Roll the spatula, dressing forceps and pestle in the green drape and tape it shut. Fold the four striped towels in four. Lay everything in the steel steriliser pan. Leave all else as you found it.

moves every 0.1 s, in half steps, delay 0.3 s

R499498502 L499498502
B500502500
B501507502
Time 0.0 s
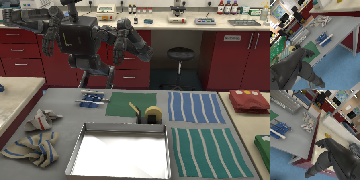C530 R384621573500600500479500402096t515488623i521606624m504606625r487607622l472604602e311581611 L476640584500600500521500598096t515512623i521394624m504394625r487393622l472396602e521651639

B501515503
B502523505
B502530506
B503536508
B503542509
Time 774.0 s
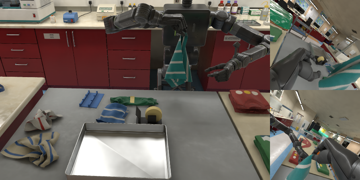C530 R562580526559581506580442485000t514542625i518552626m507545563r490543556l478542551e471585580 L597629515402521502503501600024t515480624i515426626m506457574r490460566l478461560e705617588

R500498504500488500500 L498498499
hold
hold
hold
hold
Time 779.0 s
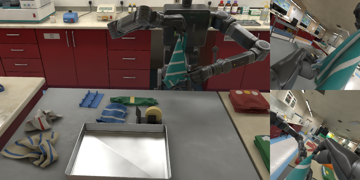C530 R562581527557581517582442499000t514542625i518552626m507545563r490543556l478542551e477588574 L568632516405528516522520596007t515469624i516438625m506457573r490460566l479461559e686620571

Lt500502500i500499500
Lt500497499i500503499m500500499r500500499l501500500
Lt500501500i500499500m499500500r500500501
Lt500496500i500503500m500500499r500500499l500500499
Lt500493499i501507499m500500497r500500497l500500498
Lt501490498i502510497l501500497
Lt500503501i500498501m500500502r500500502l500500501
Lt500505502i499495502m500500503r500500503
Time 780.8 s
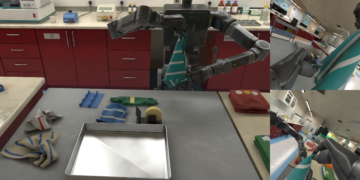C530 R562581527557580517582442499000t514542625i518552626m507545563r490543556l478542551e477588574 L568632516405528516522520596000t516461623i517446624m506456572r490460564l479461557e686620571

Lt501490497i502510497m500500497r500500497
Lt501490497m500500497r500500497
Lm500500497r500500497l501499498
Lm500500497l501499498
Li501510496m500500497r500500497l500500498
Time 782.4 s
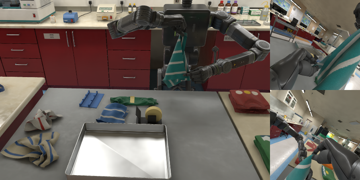C530 R562581527557580517582442499000t514542625i518552626m507545563r490543556l478542551e477588574 L568632516405528516522520596000t516460624i517446624m507455563r490458556l478458551e686620571

hold
hold
hold
hold
hold
hold
hold
hold
hold
hold
L501498503
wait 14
R501498503499502502500 L503498502
R499498502499506502500 L505498503499496497500
R498498503499510502500 L510496503500494496500
R497498505501514503500 L513496505502492492500
R495498504500518504500 L519494504502490489500
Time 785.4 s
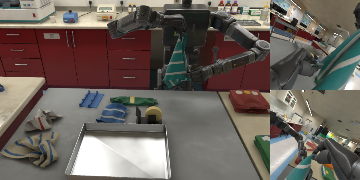C530 R562581526557581516582443499000t514542625i518552626m507545563r490543556l478542551e477588575 L568632516405528516522520596000t516460624i517446624m507455563r490457556l478458551e686620571

R494498503499522506500 L521494503502486489500e499550534
R494500503499522506500 L524494502502484489500e496544530
R495500504499522506500 L523494504503484488500e498532524
R495502501499524506500 L523492504503486488500e500518516
R496502502499524506500 L521490503503486488500
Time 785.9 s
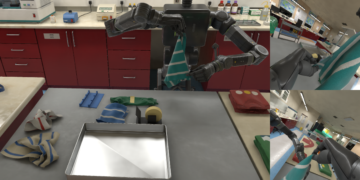C530 R560581526556583508583446487000t514542625i518552626m507545563r490543556l478542551e473587579 L572632516407535508515517597000t516460624i517446625m507455563r490457556l478458551e687629577

R494502503499524506500 L521492503503486488500
R495502504497522505500 L523492504503486488500
R495502504497522505500 L523490504502486489500
R496502502499524506500 L523490504502486489500
R496502502499524506500 L522490501501488487500
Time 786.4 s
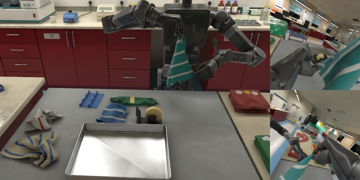C530 R559582526551586496581450471000t514542625i518552626m507545563r490543556l478542551e467584585 L578631516411545497504514599000t515460624i517446625m507455563r490457556l478458551e687634581

R495502501499524506500 L524490502502490485500
R495504501500522507500 L524486502501494482500
R495504501501522505500 L523486504499496481500
R496504502500522507500 L523486504499498481500
R496504502502524508500 L523486504499498481500
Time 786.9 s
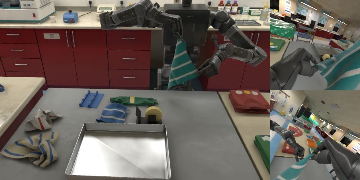C530 R557584526545588485576454454000t514542625i518552626m507545563r490543556l478542551e463580591 L585629516418556489495512599000t515460624i517446625m507455563r490457556l478458551e689632582

R496504502502524508500 L525482505499498481500
R495506501502522508500 L524482507499498481500
R495508501502522508500 L525482505499498481500
R495508501502522508500 L523482504499498481500
R497508501500522507500 L523480504499498481500
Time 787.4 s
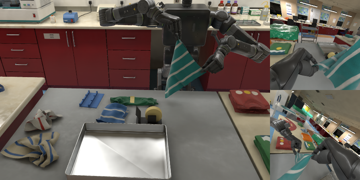C530 R556585525537591479569459441000t514542625i518552626m507545563r490543556l478542551e462577593 L590626517427567487495514599000t515460624i517446625m507455563r490457556l478458551e691627579

R497508501500522507500e502480504 L522480506499498481500
R497510501502524508500 L520478505499498481500e504466486
R497510501502524508500 L519480507499498481500
R497508501502522508500 L519480504499498481500
R497510501502522508500 L518482506500498479500
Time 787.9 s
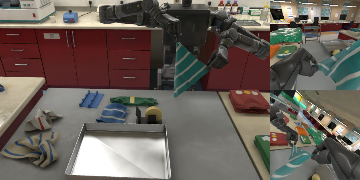C530 R554589525525593475558464427000t514542625i518553626m507545563r490543556l478542551e462572595 L597622518440579485495515599000t515460624i517446625m507455563r490457556l478458551e693618576

R500510500503522506500 L516480505500498479500
R500510500503522506500 L516478505499498481500
R500512500502522508500 L516480505499500481500
R502512501502522508500 L516480505499500481500
R503512499503524506500 L514480504499500481500
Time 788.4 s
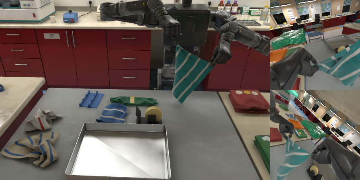C530 R553591524516595473546469417000t514542625i518553626m507545563r490543556l478542551e464569593 L601619518453587484496516599000t516460624i517446625m507455563r490457556l478458551e693613573

R503512499505524507500 L514478504499500481500
R501512498505522507500 L512478503498500480500
R500514500505522507500 L513478505498500480500
R500514500503522506500 L511478504499500481500
R500516500505522507500 L511478504499500481500
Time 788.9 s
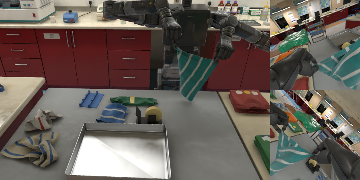C530 R553595523504597475529474408000t514542625i518553626m507545563r490543556l478542551e470565587 L605614519469594484499517599000t516460624i517446625m507455563r490457556l478458551e691605569

R501516498505522507500e530478480 L511478504499500481500
R501516498505522507500e531482479 L510478506499500481500
R501516498502522508500e531484479 L510476503499500481500
R501516498503522506500 L510476503499500481500
R501514498503520506500 L507480504498500483500
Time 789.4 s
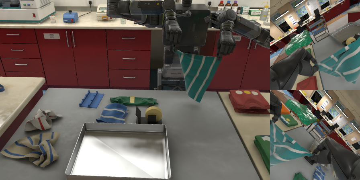C530 R552599523495597478514479403000t514542625i518553626m507545563r490543556l478542551e475562583 L608610519483597483501517598000t516460624i517446625m507455563r490457556l478458551e689600567

R500512500503518506500 L507484504499500486500
R500510500501514505500 L505486503499500490500
R500506500501510503500 L503488502500500493500
hold
R498500503 L501496503499500497500
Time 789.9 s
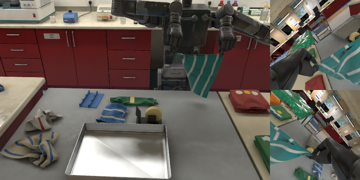C530 R553604522486597482498482402000t514542625i518553626m507545563r490543556l478542551e483559577 L611605520497598482504518598000t516460624i517446625m507455563r490457556l478458551e685594564

hold
hold
hold
hold
hold
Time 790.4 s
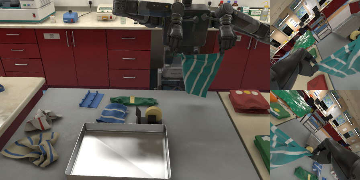C530 R553604522485597483496482402000t514542625i518553626m507545563r490543556l478542551e484559577 L611604520499598482505518598000t516460624i517446625m507455563r490457556l478458551e685593563

hold
hold
hold
hold
hold
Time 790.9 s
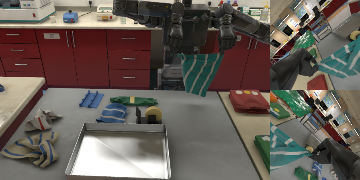C530 R553604522485597483496482402000t514542625i518553626m507545563r490543556l478542551e484559577 L611604520499598482505518598000t516460624i517446625m507455563r490457556l478458551e685593563

hold
hold
hold
hold
hold
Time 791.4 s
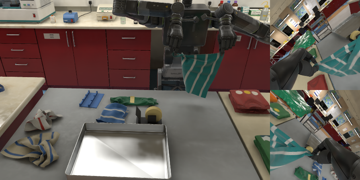C530 R553604522485597483496482402000t514542625i518553626m507545563r490543556l478542551e484559577 L611604520499598482505518598000t516460624i517446625m507455563r490457556l478458551e685593563

hold
hold
hold
R499498502500496500500
R499498502500492500500
R496498502498486499500
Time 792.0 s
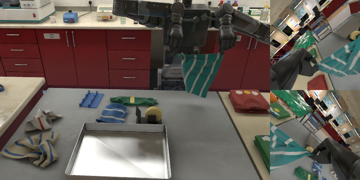C530 R553604522485597483496482402000t514542625i518553626m507545563r490543556l478542551e484559577 L611604520499598482505518598000t516460624i517446625m507455563r490457556l478458551e685593563

R498498503499482497500
R498498503499476497500
R498498503498472496500
R498498503498470496500
R498498503498470496500
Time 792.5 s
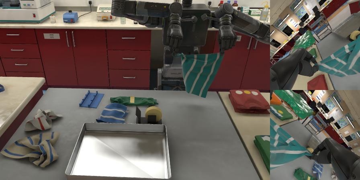C530 R553604522487597481503482402000t514542625i518553626m507545563r490543556l478542551e482560578 L611604520499598482505518598000t516460624i517446625m507455563r490457556l478458551e685593563

R498498503498470496500
R498498503498468496500
R498498503498468496500e469518526
R498496503496468495500
R499496502497470494500
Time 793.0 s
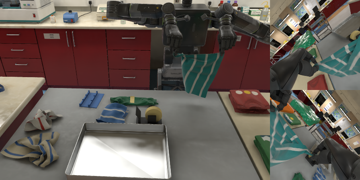C530 R553604522495597478526480406000t514542625i518553626m507545563r490543556l478542551e474565583 L611604520499598482505518598000t516460624i517446625m507455563r490457556l478458551e685593564

R499496502497470494500
R499496502498470496500
R496498502498468496500
R497496501498468496500
R499498502496470495500
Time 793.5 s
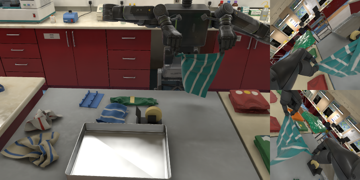C530 R553604522504597476548477415000t514542625i518552626m507545563r490543556l478542551e468570588 L611604520499598482505518598000t516460624i517446625m507455563r490457556l478458551e685593563

R499496502496470495500
R499496502496470495500e489512512
R497496501497468494500
R497496501498470496500
R497498501498470496500
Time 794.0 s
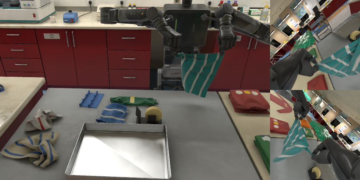C530 R553604522513596476567474430000t514542625i518552626m507545563r490543556l478542551e464574591 L611604520499598482505518598000t516460624i517446625m507455563r490457556l478458551e685593563

R499496502498470496500
R499496502499468495500
R497496501500468496500
R498496499500470496500
R498496499500470496500
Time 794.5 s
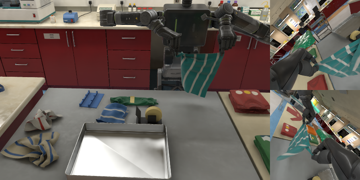C530 R553604522522595479581471449000t514542625i518552626m507545563r490543556l478542551e463578592 L611604520499598482505518598000t516460624i517446625m507455563r490457556l478458551e685593563

R497498501500470496500
R497498501502468497500
R498496499502470497500e518510476
R498496499500470496500
R498498499500470496500
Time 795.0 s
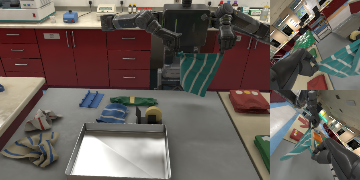C530 R553604522530595487591468473000t514542625i518553626m507545563r490543556l478542551e466584587 L611604520499598482505518598000t516460624i517446625m507455563r490457556l478458551e685593563

R497498501502468497500
R498496499502470497500
R498496499500470496500
R498498499500470496500
R497498501502470497500
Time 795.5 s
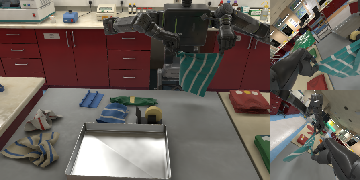C530 R553604522535594498594465496000t514542625i518553626m507545563r490543556l478542551e471587581 L611604520499598482505518598000t516460624i517446625m507455563r490457556l478458551e685593564

R497496501502468497500
R496496500502468497500e536498470
R497498498502470497500
R498496499502470497500
R497496501500470496500i502482493
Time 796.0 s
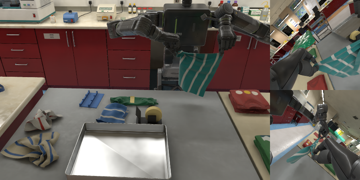C530 R553604522537593507591462517000t513543625i518553626m507545563r490543556l478542551e477589575 L611604520499598482505518598000t516460624i517446625m507455563r490457556l478458551e685593564

R497496501500470496500
R497498501501474498500
R497498501501478498500
R497496501501482498500
R496496502499486497500
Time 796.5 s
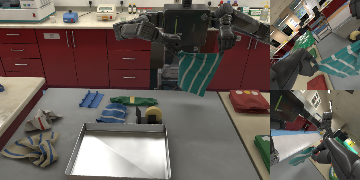C530 R553604522537591518583459538000t514543625i518555627m507545563r490543556l478542551e486589568 L611604520499598482505518598000t516460624i517446624m507455563r490457556l478458551e685593563

hold
hold
hold
hold
hold
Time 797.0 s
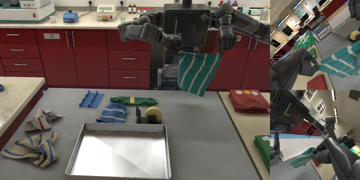C530 R554604522536590523576457548000t514544625i518555627m507545563r490543556l478542551e493589565 L611604520499598482505518598000t517460624i517446624m507455563r490457556l478458551e685593563

hold
hold
hold
hold
hold
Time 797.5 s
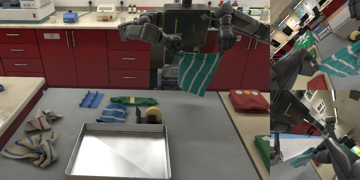C530 R554604522536590523576457548000t514544625i518555627m507545563r490543556l478542551e493589564 L611604520499598482505518598000t517460624i517446624m507455563r490457556l478458551e685593563

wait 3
R495498501501502498500
R495498501500506496500
R495498501501510494500
R495496501501514491500e473506515
R494498503502518489500
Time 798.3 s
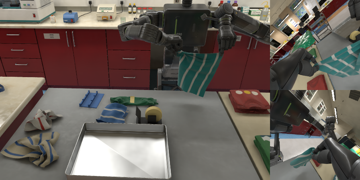C530 R554604522536590523577457548000t514544625i518555627m507545563r490543556l478542551e493589565 L611604520499598482505518598000t517460624i517446624m507455563r490457556l478458551e685593563

R495498504501520487500
R495498504502522485500e465538524
R496498502502524485500e469548526
R496498502502524485500
R496498502502524485500
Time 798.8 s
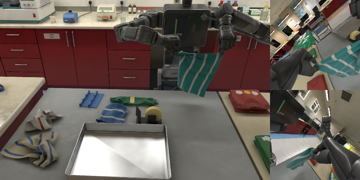C530 R554604522545587520578451538000t514543625i518555627m507545563r490543556l478542551e486591568 L611604520499598482505518598000t517460624i517446624m507455563r490457556l478458551e685593563

R496498502502524485500
R496498502502524485500e469536533
R498498503502524485500
R498498503502524485500e476542534
R496498502502524485500
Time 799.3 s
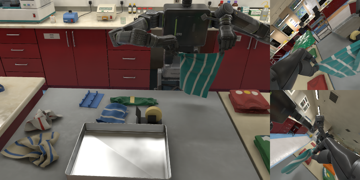C530 R554604522558581511578441522000t515543625i518554627m507545563r490543556l478542551e478600575 L611604520499598482505518598000t517460624i517446624m507455563r490457556l478458551e685593564

R497498505500524484500
R497498505502524485500
R500498504502524485500
R498498503502524485500e483532534
R500500504502524485500
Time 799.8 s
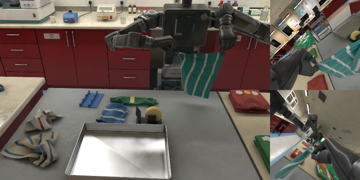C530 R554604522569573500573431505000t515543625i518554626m507545563r490543556l478542551e472609583 L611604520499598482505518598000t517460624i517446624m507455563r490457556l478458551e685593564

R500500504501522487500
R500500504499522486500
R500500504496520484500e493536533
R501500505491518483500
R501500505488518484500e508556530
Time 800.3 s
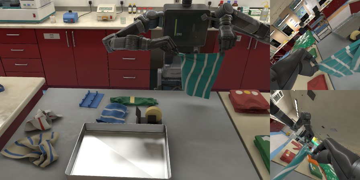C530 R554604522576564487563423490000t515543625i518554626m507545563r490543556l478542551e466615592 L611604520499598482505518598000t517460624i517446624m507455563r490457556l478458551e685593564

R499500506487518483500
R499502506488518481500
R501500505488518481500
R501500505488516484500
R501502505488516484500e528558528
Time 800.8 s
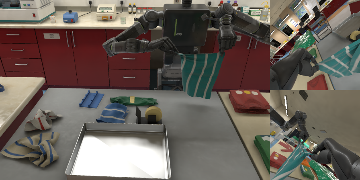C530 R553604522580552470550414487000t515543625i518554626m507545563r490543556l478542551e466625600 L611604520499598482505518598000t517460624i517446624m507455563r490457556l478458551e685593563

R501502505487518483500
R501502505488518481500
R501500505488518481500
R502500504488516484500
R502502504488518484500
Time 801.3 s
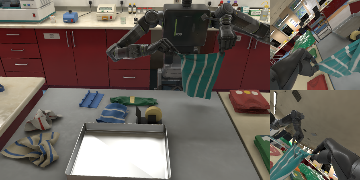C530 R553604522581536453535407490000t515543625i518554626m507545563r490543556l478542551e471638607 L611604520499598482505518598000t517460624i517446624m507455563r490457556l478458551e685593564

R501502505488518484500
R501502505488518481500
R500500504488518481500
R501500503488518481500
R501502503488518484500
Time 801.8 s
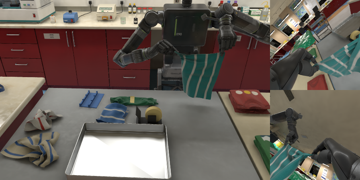C530 R553605522576517437519402496000t515543625i518553626m507545563r490543556l478542551e484654616 L611604520499598482505518598000t517460624i517446624m507455563r490457556l478458551e685593564

R500502504488518484500
R500502504488518484500
R500500504487518483500
R501500503487516483500e585528517
R502502504490514485500
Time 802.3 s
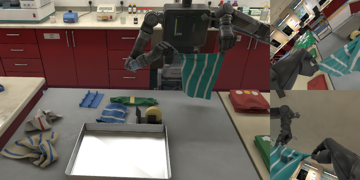C530 R553605522568502427505400503000t515543625i518553626m507545563r490543556l478542551e499664620 L611604520499598482505518598000t517460624i517446624m507455563r490457556l478458551e685593564

R501500503492512486500
R501500503494510490500
R499500502495508493500
hold
hold
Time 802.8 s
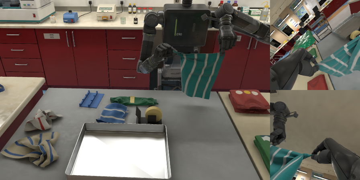C530 R553605523557486419493401512000t515543625i518553626m507545563r490543556l478542551e519670625 L611604520499598482505518598000t517460624i517446624m507455563r490457556l478458551e685593563

hold
hold
hold
hold
hold
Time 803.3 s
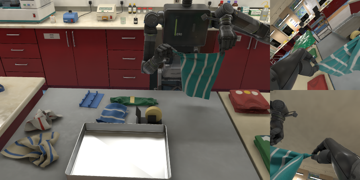C530 R552605522553483417490402514000t515543625i518553626m507545563r490543556l478542551e525671626 L611604520499598482505518598000t517460624i517446624m507455563r490457556l478458551e685593563

hold
hold
hold
hold
R500496493502502501500 L500496493497500501500
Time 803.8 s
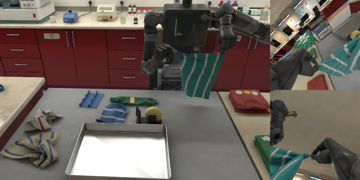C530 R552605522553483417490402514000t515543625i518553626m507545563r490543556l478542551e525671626 L611604520499598482505518598000t517460624i517446624m507455563r490457556l478458551e685593563

R500496484505504503500 L499496486496500500500
R500494472509506505500 L497496473491498499500e498496499
R500494463512508507500 L495494465487500499500
R499492453515512506500 L494492458483500502500
R502492448518514508500 L495494453480500502500
R500492447520516509500 L496498451478500501500
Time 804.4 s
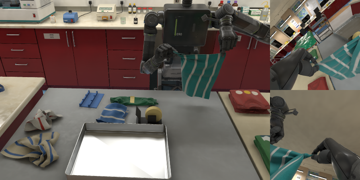C530 R553604518551487415493401511000t515543625i518553626m507545563r490543556l478542551e523670623 L611604516499598478504522598000t516460624i517446624m507455563r490457556l478458551e685593563

R499492449519516511500 L497498450478500501500
R500494452518516508500 L496498454478500501500
R501496454518516508500 L495498456478500501500
R501498459519518507500e430452448 L496502459477500500500
R500498461519520507500e446454450 L497504461477500500500
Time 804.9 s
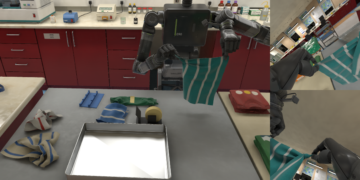C530 R553603505541504409501400496000t515543625i518553626m507545563r490543556l478542551e511666613 L610603503498593463504537593000t516460624i517446624m507455563r490457556l478458551e684595563

R500502463519520507500 L498508464477500500500
R499504465518518506500 L499508465476500502500e502516504
R499506469516516505500 L499508469478500501500
R501504475513514505500 L500508477483500502500
R502502485510510503500 L500506484487500502500
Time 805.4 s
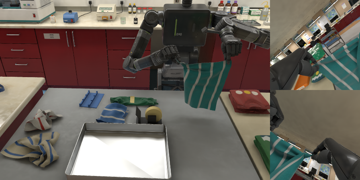C530 R552604494526521406505402480000t514543625i518553626m507545563r490543556l478542551e497655601 L609604492498584446504554584000t516460624i517446624m507455563r490457556l478458551e684599563

R501502491508508502500 L501506491490500501500
R500508500 L500508500491500499500
R500512507503502502500 L500514507491500499500
R501520514502502501500 L501522514490500501500
R502528517504504500500 L501530519487500502500
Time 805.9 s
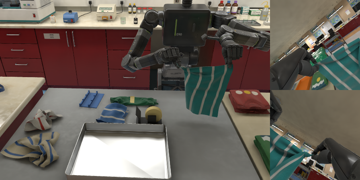C530 R552606489516530406505405470000t514543625i518553626m507545563r490543556l478542551e495650594 L609606486497577436503564577000t516460624i517446625m507455563r490457556l478458551e684603564

R503536523504504500500 L500538523483500502500
R503540527504504500500 L501544531481500501500
R500544532504504500500 L502546533487500499500e511534520
R501542535 L501542535491500499500e511526518
R501540538502502501500 L500540537e509524517
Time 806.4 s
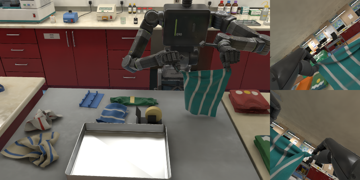C530 R552614492514533407505406467000t514543625i518553626m507545563r490543556l478542551e495653597 L609614490497570428503572570000t516460624i517446625m507455563r490457556l478458551e686609567

R501540538504502500500 L500542539497500501500e509526517
R502538540e508524546 L502538540495500501500
R502538540 L502538540
R503536543502502501500 L503538543496500500500
R501534542504502500500 L500536544496500500500
